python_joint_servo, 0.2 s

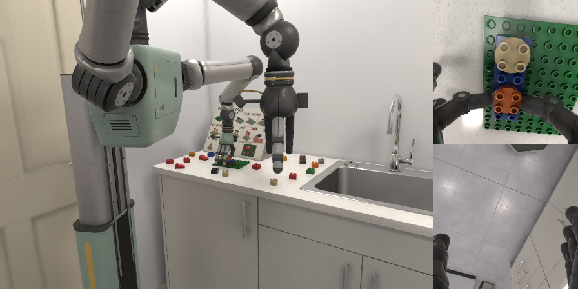R joints -32 145 40 120 -59 33 73, 462 -231 293, 0 0 -100, 0 100 0, 126, tips 0 -75 145, 23 74 147, 0 74 147, -23 74 147. L joints 99 37 115 100 59 4 26, 188 660 32, -2 -2 -100, 33 94 -2, 27, tips 0 24 127, 23 -78 145, 0 -21 130, -23 -77 145. Torso joints 853. Base. Camera 476 -904 468, -21 95 -22, 98 21 -3
right.servo_j([-0.565, 2.523, 0.700, 2.092, -1.037, 0.581, 1.279])
right.gripper.move(0.126)
right.move_thumb(0.000, -0.075, 0.145)
right.move_index(0.023, 0.074, 0.147)
right.move_middle(0.000, 0.074, 0.147)
right.move_ring(-0.023, 0.074, 0.147)
left.servo_j([1.731, 0.640, 2.005, 1.739, 1.030, 0.065, 0.448])
left.gripper.move(0.027)
left.move_thumb(0.000, 0.024, 0.127)
left.move_index(0.023, -0.078, 0.145)
left.move_middle(0.000, -0.021, 0.130)
left.move_ring(-0.023, -0.077, 0.145)
torso.move(0.853)
base.move(0.000, 0.000, 0.000)

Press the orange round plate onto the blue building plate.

left.servo_j([1.732, 0.639, 2.003, 1.741, 1.032, 0.067, 0.445])
left.gripper.move(0.029)
left.move_thumb(0.000, 0.026, 0.127)
left.move_middle(0.000, -0.020, 0.130)
